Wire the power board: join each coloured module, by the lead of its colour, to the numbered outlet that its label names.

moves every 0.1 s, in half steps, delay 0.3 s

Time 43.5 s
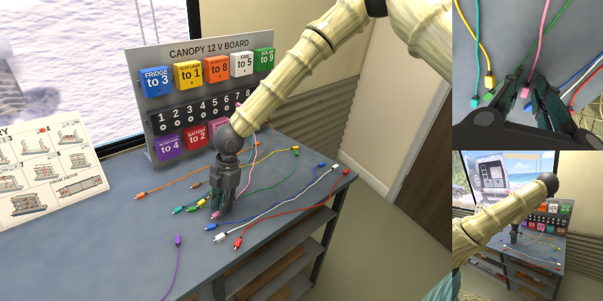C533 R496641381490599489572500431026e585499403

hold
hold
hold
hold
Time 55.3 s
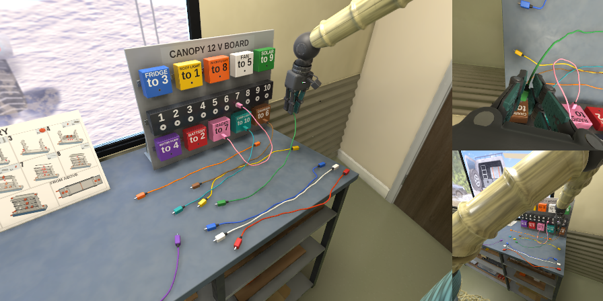C533 R559593472494599513411500454014e632477389

R461508551503488500500e463538528
R480506528e479522516
R493500510e493506504
hold
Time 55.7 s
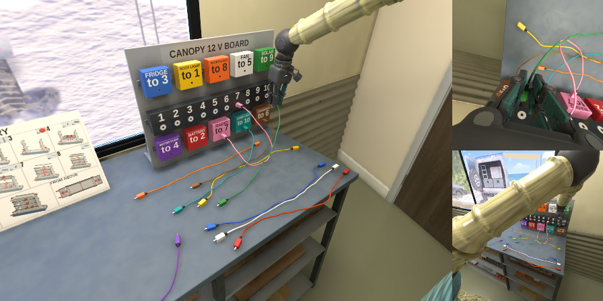C533 R547594487492599512417500444014e621486397

R500498497
hold
hold
hold
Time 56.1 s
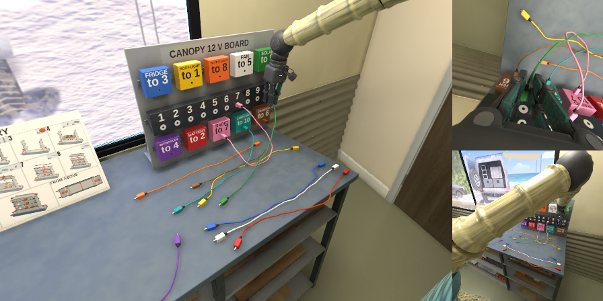C533 R545594489491599513418500443014e620487397

hold
hold
hold
R487500504
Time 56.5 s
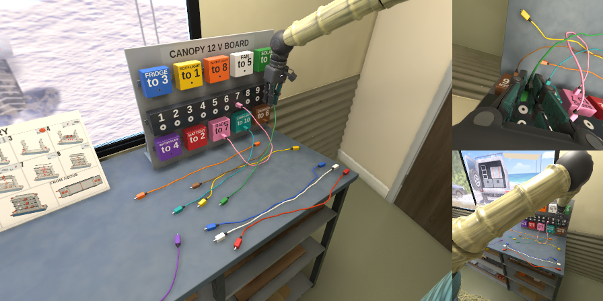C533 R545594489491599513418500443014e620487398

R476500510
R472500514501498501500
R476500516
R485500513
R489500514504500501500
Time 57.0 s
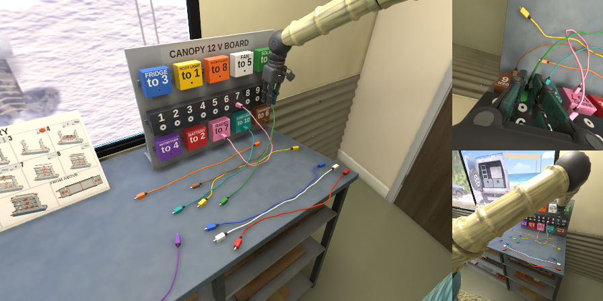C533 R542595491491599512418500442014e616488399

R486498517
R483500523
R482502527504502504500
R480502531
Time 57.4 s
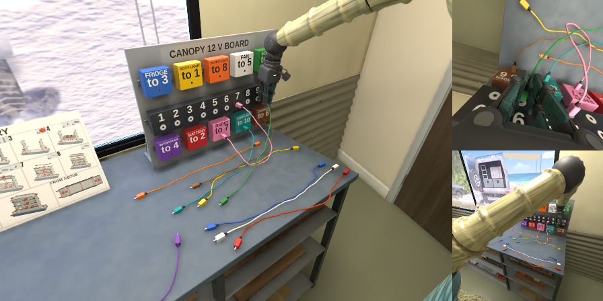C533 R540595493491599513419500442014e613490400

R479502530
R482502524
hold
hold
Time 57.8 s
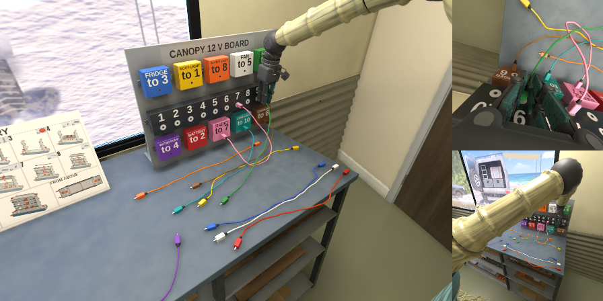C533 R538595494490599512419499442014e612492401

R490500510504500501500
R499498499501500501500
R500498494500500500500
R500498494
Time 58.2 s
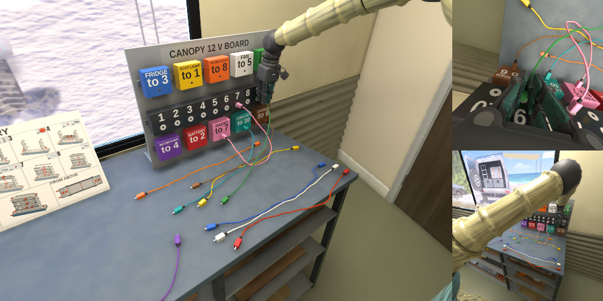C533 R538595494491599512419500442014e612491400

hold
R499498496
R500498497499500501512
R501498496
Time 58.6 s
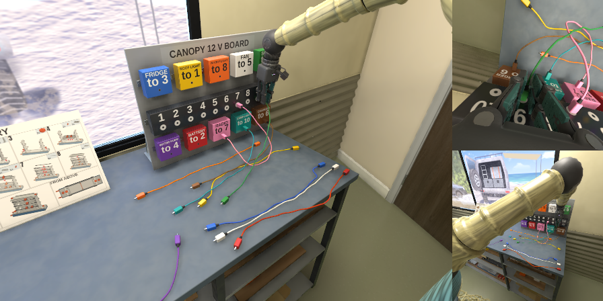C533 R538595494491599512419500442014e612490400

R501498496500500500500
hold
R494498497
hold
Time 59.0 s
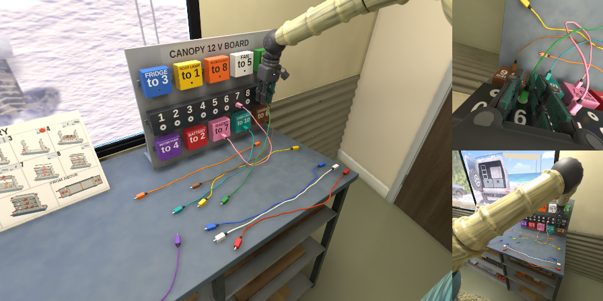C533 R539594494491599512419499442026e613490400

hold
hold
R506478489
R506456475500496500500e528476483
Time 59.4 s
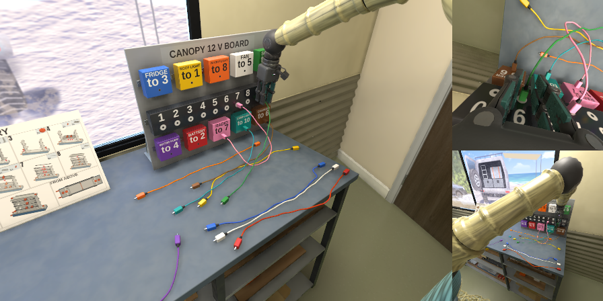C533 R539594494491599512419499442026e613490400

R486444446500486500500e531464477
R461448420500476500500e522458474
R440456404500468500500e514458474
R429466396499464499500e506466477
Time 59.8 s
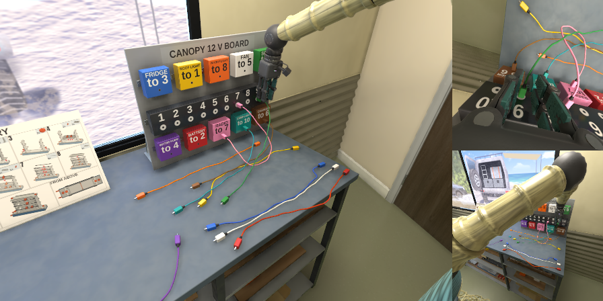C533 R538587488490599512421499438026e617485397

R426470396499462499500e498468482
R426472396500462500500e494472483
R424478394500460500500e490478487
R423486393499460501500e484484490
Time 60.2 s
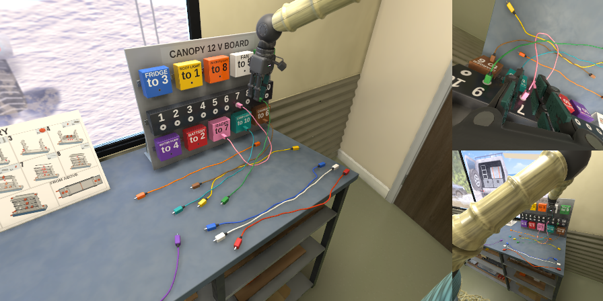C533 R525579467488599509439500421026e619477392

R422496394499460501500e476488496
R423508396499460499500e467494502
R422520397500458500500
R422532400499458501500
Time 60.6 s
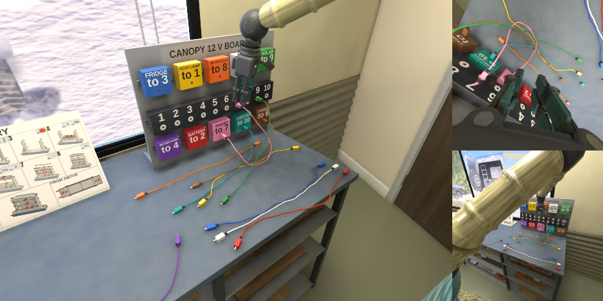C533 R509577445485599506465500406026e615472389

R423544404499460501500e445514513
R425554408499460501500e439522516
R427564411499460501500e434526516
R427568414500462500500e428530516
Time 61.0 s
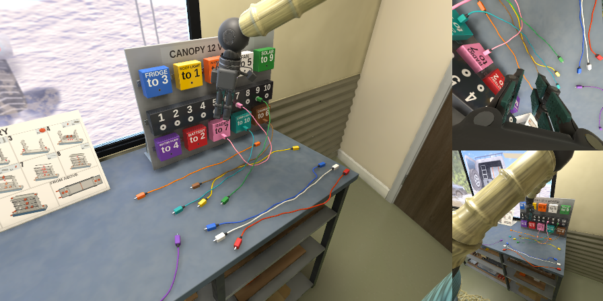C533 R493583423485599501494500400026e605472390

R430572417500462500500
R433574420499462501500
R440580427499462501500
R446588435499462501500e427554517
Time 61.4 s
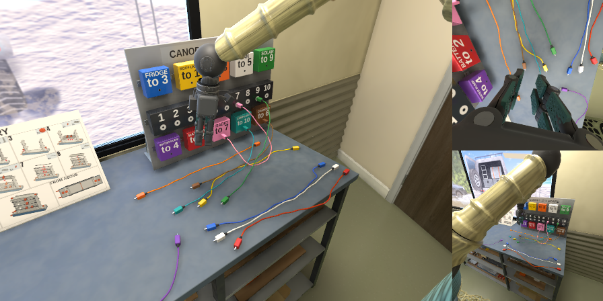C533 R478597405486599497523500403026e589478393

R457596449500462500500e435564520
R467598462501464501500e445566519
R481590476500470503500
R491572489499476501500
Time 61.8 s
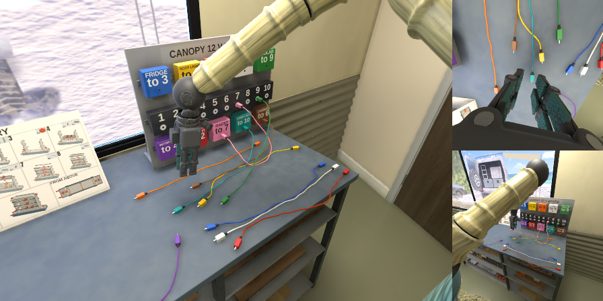C533 R467615391487599492550499413026e572488396

R497542497
R499516499500496500500
hold
hold
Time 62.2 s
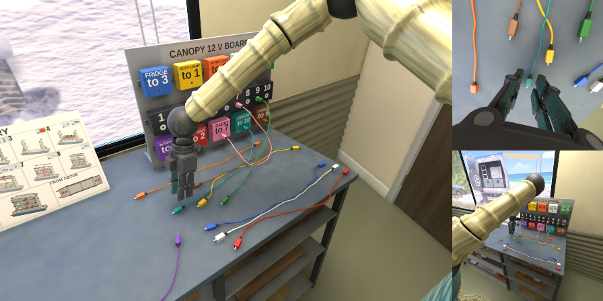C533 R464631388489599489564499423026e566499399

hold
hold
hold
R503516494501498501500
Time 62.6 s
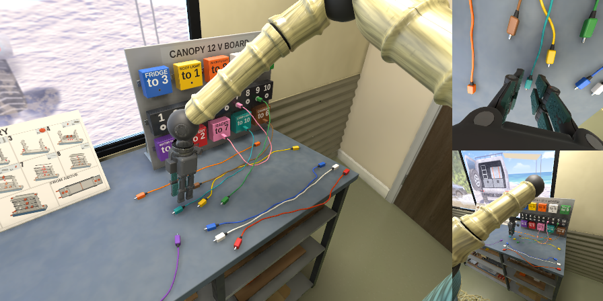C533 R464631388488599490565499424026e565499399

R504534490
R504540490500498500500
R503536494
R503530497e492522506
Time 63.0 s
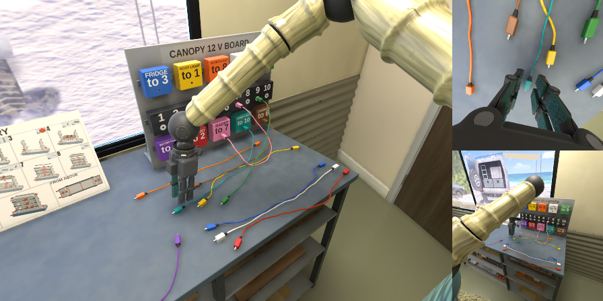C533 R464634387488599490565500424026e564500399

R501524499
R500514500
hold
hold
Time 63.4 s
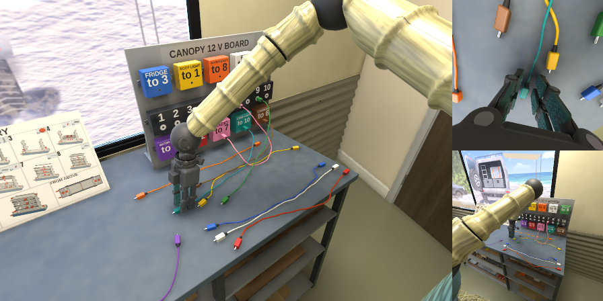C533 R465641386488599490566500424026e562504400

R500504500500500500474
hold
hold
hold
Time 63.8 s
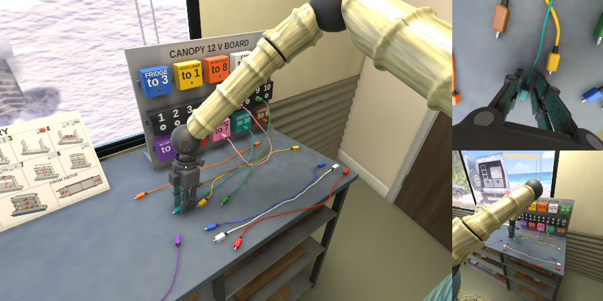C533 R465641386489599490566500424022e562504400

hold
hold
R499478501501506501500
R499448501501514501500
R504412504500522500500e531440486
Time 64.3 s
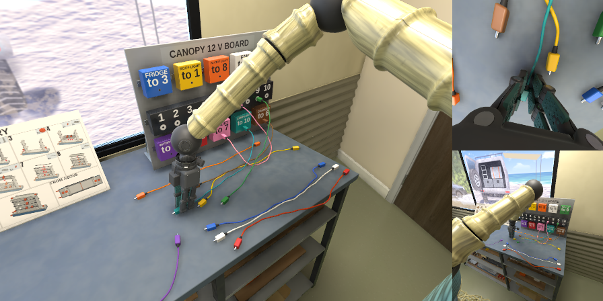C533 R465641386489599489566499425014e562505400

R510390510499528499500e545430483
R517380520499534499500e556424480
R527382530499538499500e564424478
R540388545500542500500e575430478
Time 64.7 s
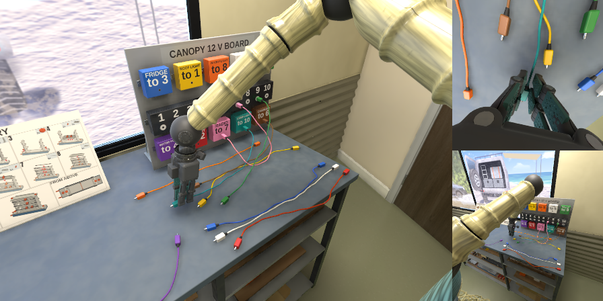C533 R466628387487599492556500417014e568493397

R553398558500542500500e579438480
R563414570499542499500e582452483
R570428580499540499500e582464485
R575446589500538500500e581478490
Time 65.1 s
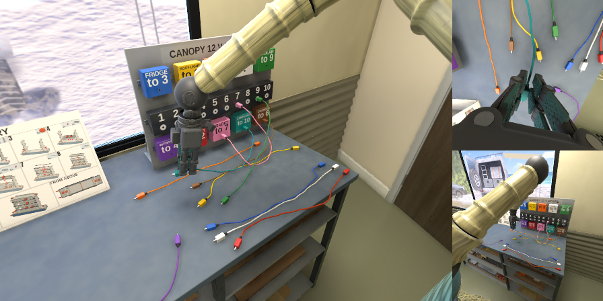C533 R472604395485599496529501404014e583477392

R581458594500536500500e576486494
R584472594500534500500e571494497
R585478596501534499500e565500497
R584480597500534497500
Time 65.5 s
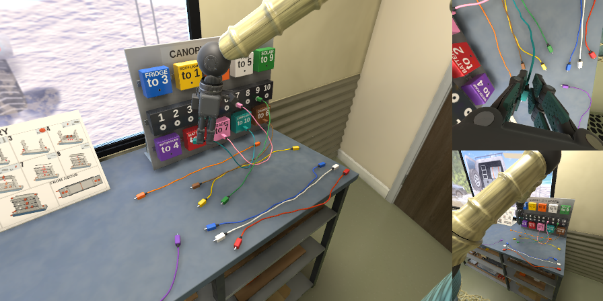C533 R488589413484599500500500400014e601472390

R584480597500532497500
R585480596501532499500e551506497
R585482596501532499500e549510498
R585482596501532499500e544508498
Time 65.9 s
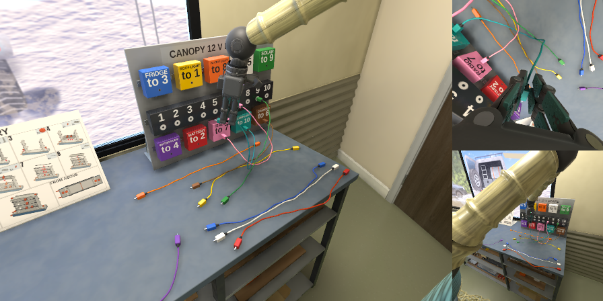C533 R506584433485599503475499403014e615472389

R585482596501532499500e537510500
R585480596501532499500
R585480596501532499500
R583482596501532499500e518512504
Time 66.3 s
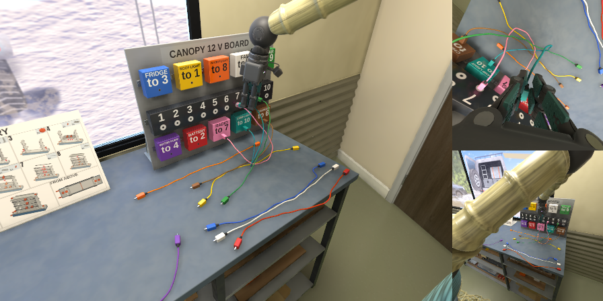C533 R524580454486599507453499412014e626475389

R583488596501532499500e514520508
R578504594501532499500e506526514
R570522589501530499500
R553548575501522499500
